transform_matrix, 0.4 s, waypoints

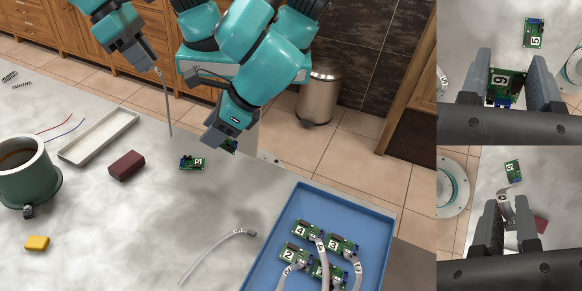R 624 -147 1071, 6 55 -83, 100 2 8, 16. L 694 -2 963, 3 -55 -84, -100 -4 -1, 39. Camera 1184 95 1395, -72 -13 -68, -16 99 -1
right matrix: -0.057 0.997 0.055 0.624 0.835 0.018 0.550 -0.147 0.547 0.078 -0.833 1.071; gripper: 0.016
left matrix: 0.030 -0.999 0.031 0.694 -0.835 -0.042 -0.549 -0.002 0.550 -0.009 -0.835 0.963; gripper: 0.039

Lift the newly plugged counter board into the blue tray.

right matrix: -0.054 0.997 0.056 0.616 0.839 0.015 0.544 -0.045 0.542 0.076 -0.837 1.072; gripper: 0.007
left matrix: 0.686 -0.726 0.038 0.701 -0.469 -0.482 -0.740 -0.002 0.555 0.490 -0.672 1.008; gripper: 0.025
